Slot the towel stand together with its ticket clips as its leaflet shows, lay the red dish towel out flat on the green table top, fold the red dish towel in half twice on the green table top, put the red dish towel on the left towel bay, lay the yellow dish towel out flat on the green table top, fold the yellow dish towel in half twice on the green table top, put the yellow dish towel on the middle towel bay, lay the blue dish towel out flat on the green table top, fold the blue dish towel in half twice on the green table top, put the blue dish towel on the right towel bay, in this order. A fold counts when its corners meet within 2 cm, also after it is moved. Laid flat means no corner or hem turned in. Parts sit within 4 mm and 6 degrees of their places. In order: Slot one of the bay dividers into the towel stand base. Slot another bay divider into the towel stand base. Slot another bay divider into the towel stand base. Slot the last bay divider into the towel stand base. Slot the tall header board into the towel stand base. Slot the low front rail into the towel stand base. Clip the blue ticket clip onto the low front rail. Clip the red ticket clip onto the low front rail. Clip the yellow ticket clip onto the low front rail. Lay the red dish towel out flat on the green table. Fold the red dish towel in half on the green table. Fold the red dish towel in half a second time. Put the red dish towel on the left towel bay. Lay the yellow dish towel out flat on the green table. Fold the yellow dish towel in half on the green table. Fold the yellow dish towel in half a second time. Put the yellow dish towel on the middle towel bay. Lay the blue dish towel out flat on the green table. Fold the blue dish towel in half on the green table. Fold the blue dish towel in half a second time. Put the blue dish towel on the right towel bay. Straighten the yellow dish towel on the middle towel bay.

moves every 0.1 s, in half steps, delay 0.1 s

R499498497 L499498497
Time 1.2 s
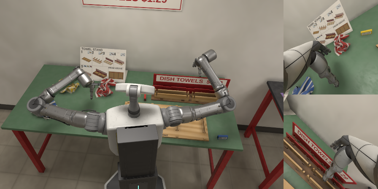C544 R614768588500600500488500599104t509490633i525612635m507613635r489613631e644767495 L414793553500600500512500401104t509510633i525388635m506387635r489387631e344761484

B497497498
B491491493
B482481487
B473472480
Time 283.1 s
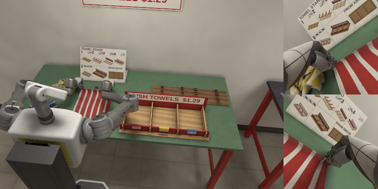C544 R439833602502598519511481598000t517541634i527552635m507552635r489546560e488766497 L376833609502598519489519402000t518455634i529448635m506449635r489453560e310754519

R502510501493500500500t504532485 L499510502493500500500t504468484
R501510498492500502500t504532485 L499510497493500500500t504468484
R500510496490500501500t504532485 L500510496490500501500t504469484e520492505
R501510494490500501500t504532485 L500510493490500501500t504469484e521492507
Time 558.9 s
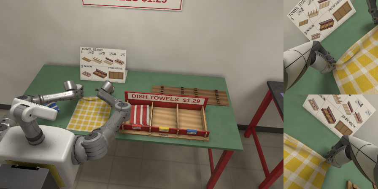C544 R440831580500600499504501600000t517540634i527551635m507551634r489546560e476761475 L381831580500600499483499402000t516463635i525448635m507449635r489454560e316763490

R498512492495500501500t504532485 L500514493496500500500t504465484
R500512488t504532485 L500514488495500501500t504465484
R499512486496500500500t504532485 L498510487495500501500t504465484
R499512486493500500500t504532485 L499512486493500500500t504465484
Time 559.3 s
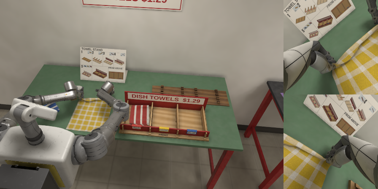C544 R440834579500600495503505600000t517540634i527551635m507551634r489546560e474762475 L381834578499600496483495402000t516463635i525448635m507449635r489454560e318764490

R497512485493500500500t504532485 L497512485493500500500t504465484
R497510485495500501500t504532485 L498510487495500501500t504465484
R498510487496500500500t504532485 L497510489495500501500t504465484
R501508491t504532485 L499508490t504465484
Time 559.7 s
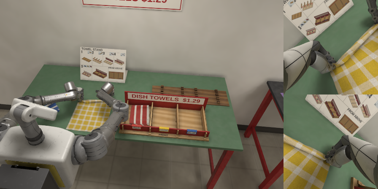C544 R440837577499600491503510599000t517540634i527551635m507551634r489546560e473763475 L381837576499600491483491402000t516463635i525448635m507449635r489454560e318765490

R500506493t504532485 L500506493t504465484
R500504493t504532485 L499504495t504465484
R500502493499500502500t504532485 L500502496t504465484
Rt504532485 Lt504465484
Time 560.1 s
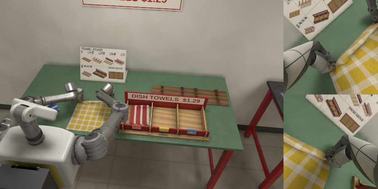C544 R440839576499599490503510599000t517540634i527551635m507551634r489546560e472764475 L381839575499599490483490402000t516463635i525448635m507449635r489454560e319765490

Rt504532485 L499500497t504465484
Rt504532485 Lt504465484
Rt504532485 Lt504465484
Rt504531486i494486494m498487493 Lt504467486i495516493m498514491
R501502498t501517493i498498499m499499497r500499503 L501498503t502480493i498504498m499502496r501501503
Rt498494499i500516502m500519501r500497507 L500498507t498504499i501484501m500486499r501503507
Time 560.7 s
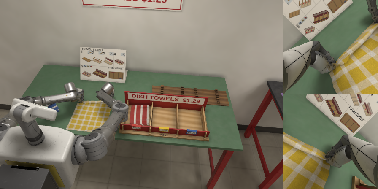C544 R440839576499599489503511599000t517540634i527551635m507551634r489546560e472764475 L381839575499599490483490402000t516463635i525448635m507449635r489454560e319766489

R502500501t496479500i502529501m501534503r500499508 L501498510t497520500i501472501m500471502r500502507
Rt496473501i500530499m500530501r500499506 L502498508t496524500i501474500m500475501r500501506
R502498501t497480501i499527498m500519500r500499505 L502498508t497518500i499478499m500480500r500500506
R502502501t499493500i498518497m500511499 L501500510t499506500i499483498m500486499
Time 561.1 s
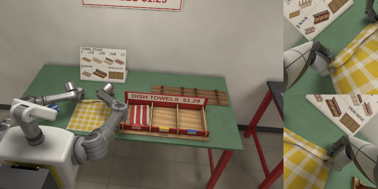C544 R440838576499599489503511599035t514525634i526574636m507577636r489544568e471764475 L381838577499599490483490402034t514477635i526426636m507426636r489456567e321765490

R501500503i498512498m500507500 L501500510i499486498m500489500
R501500503r500500501 L501500510t500499500
Ri500499501 L502500508i500495500
R500500500i501493502m500503501 L502500508i500499501
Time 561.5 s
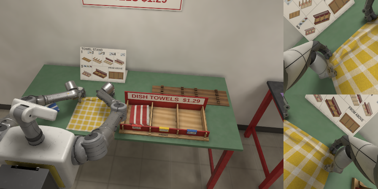C544 R440839578499599489503511599056t513518634i524592633m507586634r489543571e470763476 L381838580499599490483490402055t513483634i525409633m507414634r489456572e324765491

R500498500i502492502 L500500507i501505502
R500500500500500500500i501492502m500502502 L500500507i501507502m501499501
R502500501i501494501m500500501 L499500509i501507501
L502500508i500505501m500501501
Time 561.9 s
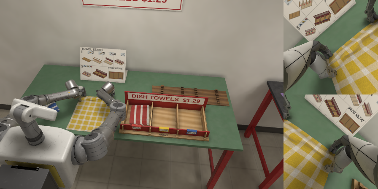C544 R440838579499599490503510599053t513518634i525585635m507587635r489543572e468763476 L381838582499599490483490402053t513482634i525412635m507412635r489456572e327764491

R501500498m500500501 L502500508i500503500m500501501
R500500500m500500501 L500500507m500501501
R502500501m500500501 L500500507m500501501
L500498507
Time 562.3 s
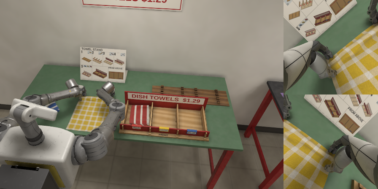C544 R440838580499599490503510599049t513518634i526581636m507584635r489543572e467763477 L382838585499599490483490402049t513482634i525418635m507415635r489456572e331763491

R501498498i500501500 L502498508i500499500
R500498500i500502500 L501498505i500498500
L502498501
Ri500502500
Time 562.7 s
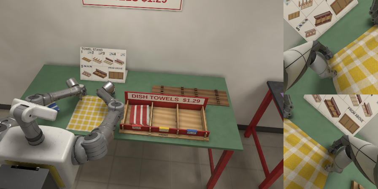C544 R441838580499599490503510599049t513518634i526581636m507583635r489543572e465763477 L382838587499599490483490402048t513482634i526418635m507417636r489456572e335763492

Ri500502500
Li500499500m500498500
Ri499502500
Lm499498500
Lm499498500
Ri500501500m500503501
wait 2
R502500497m501503500 L499498497m501499500
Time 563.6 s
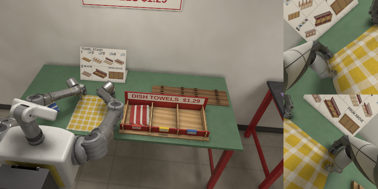C544 R441838581499599490503510599050t513518634i525584635m507584636r489543572e465762477 L382838587499599490483490402050t513482634i525416635m506415635r489456572e336763492

Ri501500500 L498500499
R502500501 L498500503m501500500
R501500503 L500500504
R500500504 L502500508
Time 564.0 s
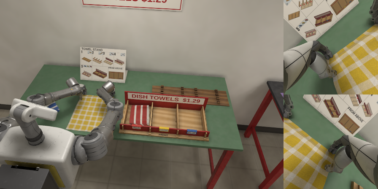C544 R441838581499599490503510599051t513518634i526584635m507585635r489543572e463762477 L382838588499599490483490402049t513482634i525417635m507415635r489456572e338762492

R502500504m500502501 L500502507498500499500
R502500504 L502504501e574484492
R502500501m499501501 L499502497i501497501e560480493
R499502497e443490507 L499500495m500498501e542486494
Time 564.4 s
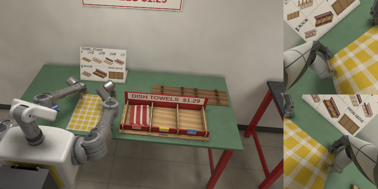C544 R441838584499599490503510599050t513518634i526583635m507584635r489543572e455761479 L383838591499599489483489402047t513482634i525419635m507417634r489456572e350760491

R499500497e448486507 L498500492i501494501e525492496
Rm500503501e466490503 L496500491m499498501e510496499
R501498491m500504501 Le502496501
L497500489i500495500
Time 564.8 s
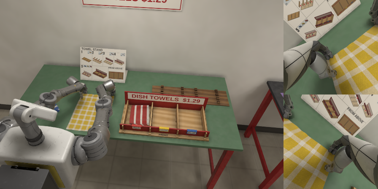C544 R441838585499599490503510599049t513518634i526583635m506582635r489543572e446759480 L383838592499599490483490402048t513482634i526418635m507417635r489456572e356758490

R500498488i500502500 Lm500498501
L497500489500500500500
hold
hold
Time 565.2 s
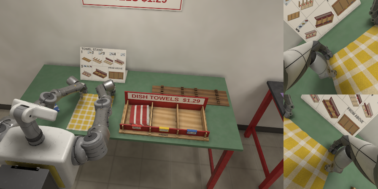C544 R441838585499599490503510599050t513518634i526583635m506583635r489543572e445759480 L383838592499599490483490402050t513482634i526415635m506417635r489456572e356757491

R495502481497498501500t500498500i499504501m501505501e531514495 L498492487t500502500i500497501m500496501e464486514
R497490482t499495500i499508501m501510501e560524488 L498486483t499505500i500493501m501491501e426466529
R500474477500500500500t499492500i500512500m501514501e591530483 L494476474499500502500t499509500i500491500m501489500e405446533
R500460468t499492500i500511500m500513500e598524478 L491464463t499508500i500494499m500493499e410436529
